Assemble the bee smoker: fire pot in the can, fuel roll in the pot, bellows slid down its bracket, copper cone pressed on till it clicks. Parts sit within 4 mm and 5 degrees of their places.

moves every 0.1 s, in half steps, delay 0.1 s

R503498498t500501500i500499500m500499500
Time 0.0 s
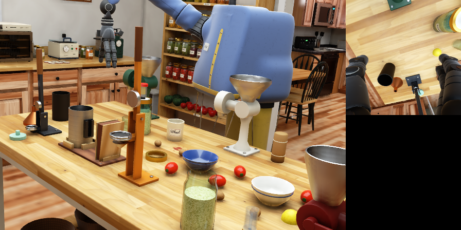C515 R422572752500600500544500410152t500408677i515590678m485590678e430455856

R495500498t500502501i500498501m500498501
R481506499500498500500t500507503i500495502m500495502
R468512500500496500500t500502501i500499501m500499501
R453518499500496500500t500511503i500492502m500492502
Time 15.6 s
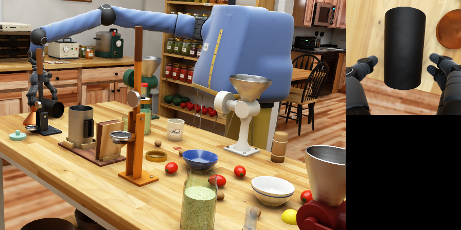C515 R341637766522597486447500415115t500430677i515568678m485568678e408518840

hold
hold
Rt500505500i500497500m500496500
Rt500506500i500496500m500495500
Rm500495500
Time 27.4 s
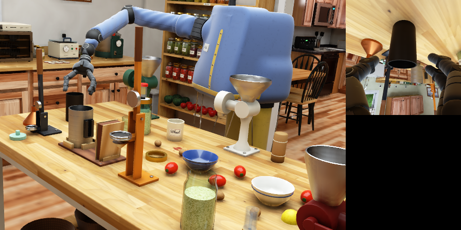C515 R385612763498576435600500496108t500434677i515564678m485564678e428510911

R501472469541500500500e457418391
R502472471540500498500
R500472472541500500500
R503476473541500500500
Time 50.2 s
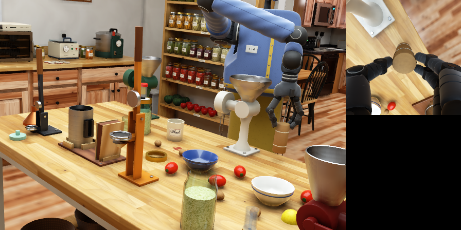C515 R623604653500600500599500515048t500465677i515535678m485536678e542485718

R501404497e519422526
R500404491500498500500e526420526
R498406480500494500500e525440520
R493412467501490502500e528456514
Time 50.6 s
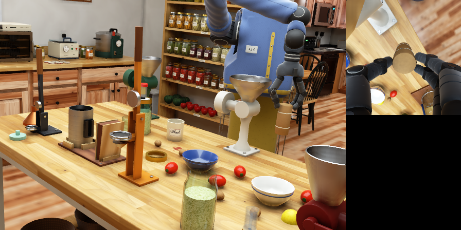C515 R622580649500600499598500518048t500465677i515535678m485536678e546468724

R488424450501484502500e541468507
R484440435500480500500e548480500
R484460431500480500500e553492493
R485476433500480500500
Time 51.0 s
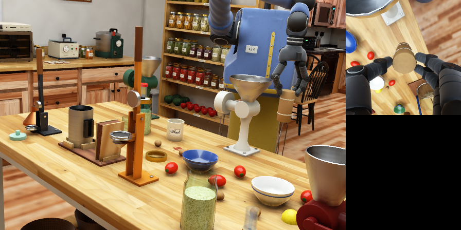C515 R619570637501600500595499530048t500465677i515535678m485536678e555462725

R488490450498484501500
R494496469498490501500
R498496488
hold
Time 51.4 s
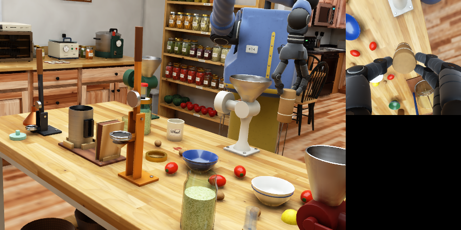C515 R617569629501600501592499538048t500465677i515535678m485536678e561463724

R502498503
R504498502498500501500
hold
hold
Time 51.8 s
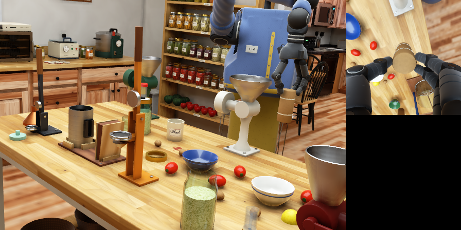C515 R617568629500600500592500538048t500465677i515535678m485536678e561463724

B504495495
R502498503 B512485485
B520475475
B526467466
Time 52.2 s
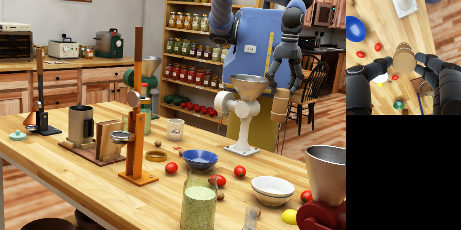C515 R601568627499600500594501534048t500465677i515535678m485536678e548463724

B531460459
B536454454
B537452452
B536452452
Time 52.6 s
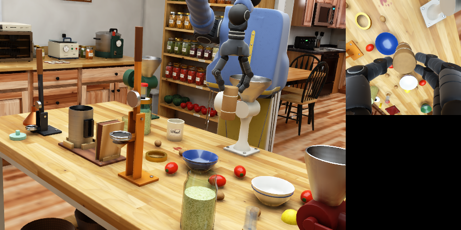C515 R546569624500600500598500521048t500465677i515535678m485536678e508463729

B535455454
B531460459
B526467467
B519476476
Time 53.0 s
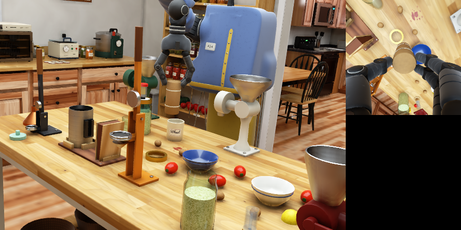C515 R498569630501600499600499509048t500465677i515535678m485536678e473463737

B511486486
hold
hold
hold
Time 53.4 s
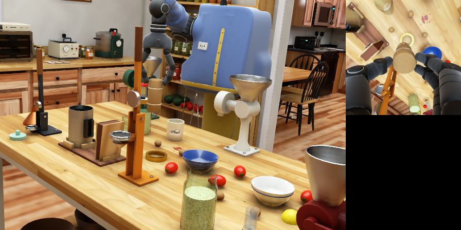C515 R490568631500600500600500506048t500465677i515535678m485536678e467463739

hold
hold
R493498504
R490496506500498500500
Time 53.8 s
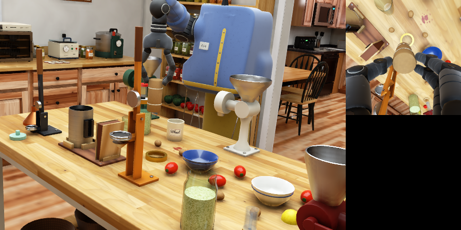C515 R488569631500600500600500506048t500465677i515535678m485536678e466463740

R475496509500496500500
R460498514500496500500
R436498518500494500500
R421498522500492500500
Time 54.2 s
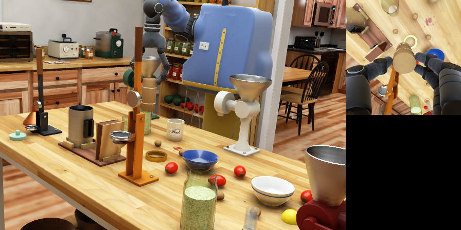C515 R479569634500600500600500510048t500465677i515535678m485536678e461463743

R411498525500492500500
R409498526501490502500e467498523
R406496525501490502500e471498521
R411496525501492502500e471504518
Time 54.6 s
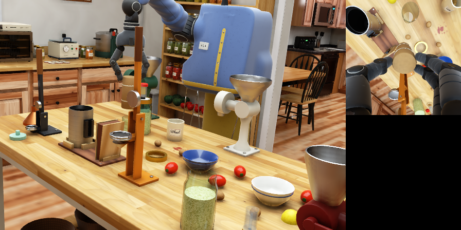C515 R458569639501600500599499517048t500465677i515535678m485536678e452461749

R411498525501492502500e471506518
R408498524500490500500e473506518
R408498524500490500500
R409498526499492503500
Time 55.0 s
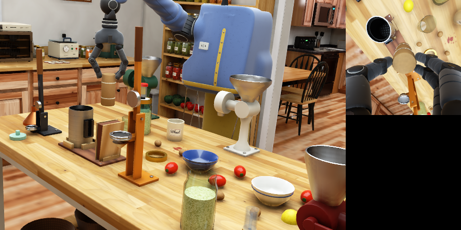C515 R434569645501600500597499525048t500465677i515535678m485536678e444461755

R414496523499492503500e471520510
R421496522501492502500e472530504
R439500518501494502500e481526499
R460500514501496502500e493514499
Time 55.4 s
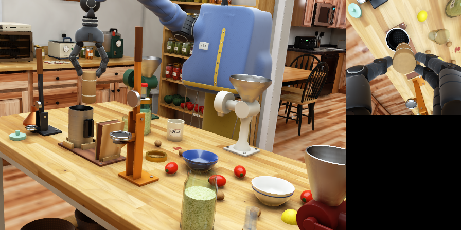C515 R419569649501600500595499530048t500465677i515535678m485536678e438464758

R479496507
R491494505
R496496505
R495496503500498500500
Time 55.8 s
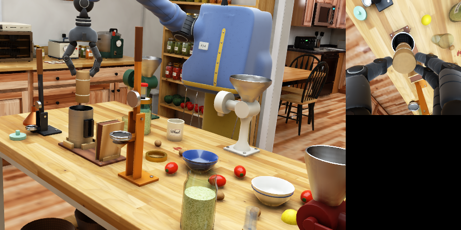C515 R414569650500600500595500531048t500465677i515535678m485536678e437464759

hold
hold
R505498502
hold
hold
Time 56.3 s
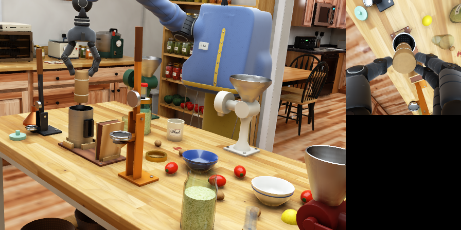C515 R414569650500600500595499532048t500465677i515535678m485536678e437464759

hold
R502496503
hold
hold
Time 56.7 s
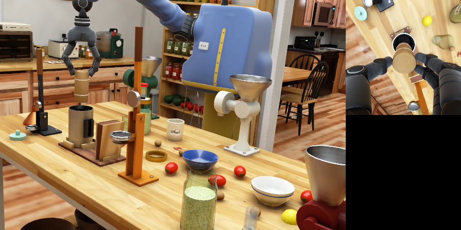C515 R414569650500600500595500532048t500465677i515535678m485536678e437464759

hold
R502510508
R499526514497500499500
R499540514
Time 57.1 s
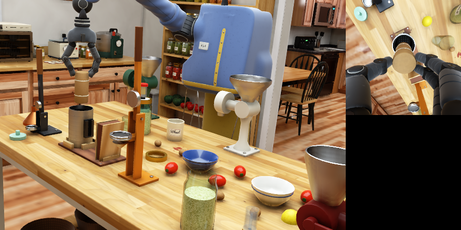C515 R413572652501600500595500532048t500465677i515535678m485536678e434465761

R500546512
R503550505e479546491
R505552502e475556489
R503552501
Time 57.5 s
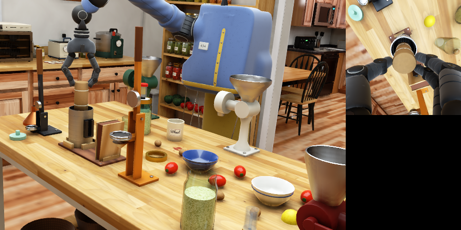C515 R413586653501600499595499532048t500465677i515535678m485536678e428473762

R503552501
R504552502
R504550502
R503544501
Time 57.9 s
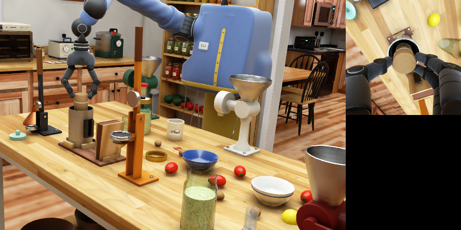C515 R413596653501600499595499532048t500465677i515535678m485536678e425480760

R504538500
R504528500
R504518502
R504506502
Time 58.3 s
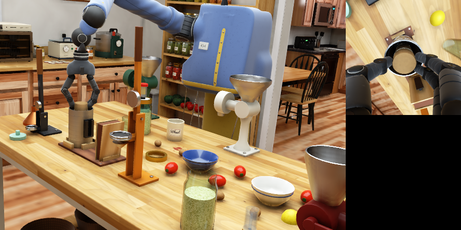C515 R413604653501600499595499532048t500465677i515535678m485536678e424485760

hold
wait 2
Rt500503500i500498500m500498500
Rt500500501i500499500m500499500
Rt500499500i500502500m500502500
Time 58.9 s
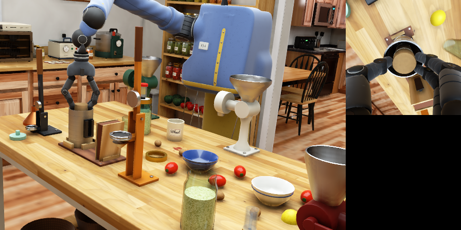C515 R413604653501600499595500532049t500464677i515535678m485536678e424485760

Rt500497500i500503500m500503500
Rt500496499i500504500m500504500
Ri500503500
Rt500497500m500501500
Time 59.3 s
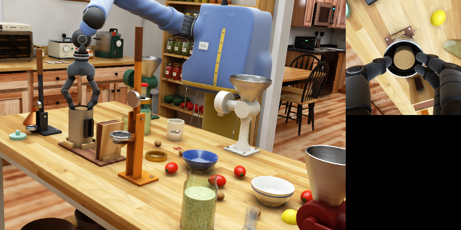C515 R413604653501600499595499532055t500461677i515538678m485539678e424485760

Rt500497500
Rt500497500
hold
Rt500496500
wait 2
R503480501
R503462498t500493501i500503500m500503500
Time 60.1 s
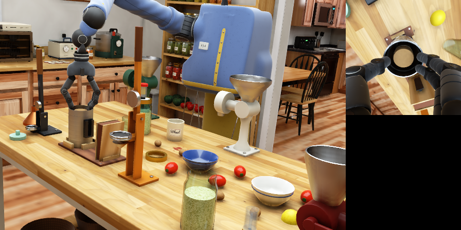C515 R413603653501600499595499532059t500458676i515539678m485540678e424484760

R516454488501496502500t500496501i500503500
R529460479501490502500t500497500i500505500m500505500
R536472470501488502500i500504500e541492463
R533484470502488499500t500497500i500505500m500504500e540500461
